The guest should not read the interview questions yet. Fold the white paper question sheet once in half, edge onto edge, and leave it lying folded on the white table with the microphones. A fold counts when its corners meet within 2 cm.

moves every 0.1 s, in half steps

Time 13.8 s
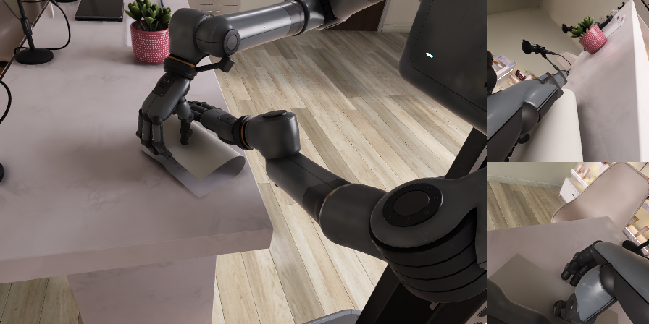C537 R472607400514599500431510428033t517522624i526571625m506571625r485572621e554553472 L489619416459588522564545438028t557397574i533358596m506347601r478356597e550562308

R496522496 L502534500498500500500
R496524496 L502534498496500498500
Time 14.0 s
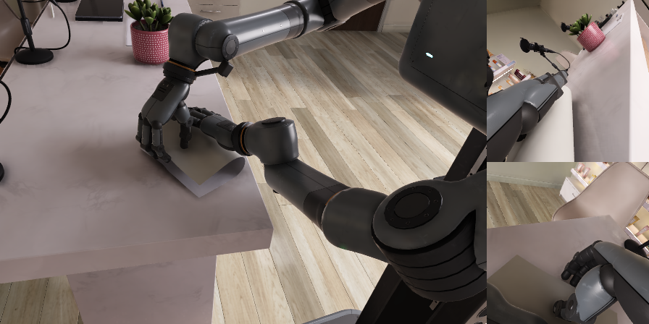C537 R472609399514599500431510428033t517522624i526571625m506571625r485572621e553554471 L489622416459589522564545438028t557397574i533358596m506347601r478356597e552564310

R498526498 L502534496494500494500
R500528500 L502528496492500492500
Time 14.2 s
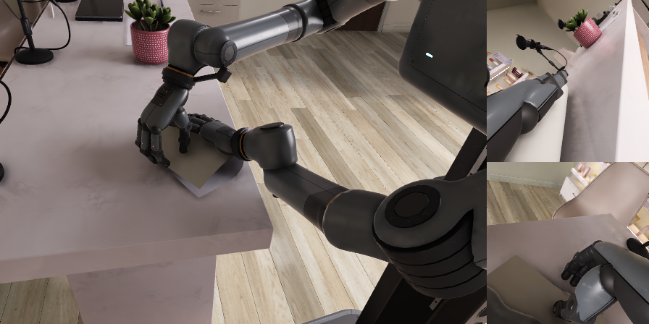C537 R472612399514599500431510428033t517522624i526571625m506571625r485572621e553555470 L489626415461590520565542437028t557397574i533358596m506347601r478356597e553564311

R500528500 L504522498491500489500
R500522500 L504518496491500489500
